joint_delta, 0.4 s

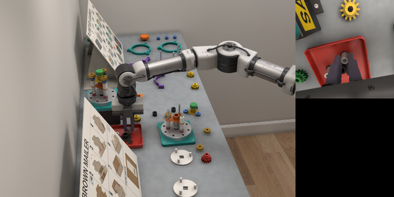R joints 52 95 -100 60 -80 84 101, 846 -255 832, 0 0 -100, -100 7 0, 14. Torso joints 580. Base. Camera 900 930 1740, -9 -83 -55, -99 12 -3

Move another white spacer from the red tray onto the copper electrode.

R501517510500510517499486 B500500500
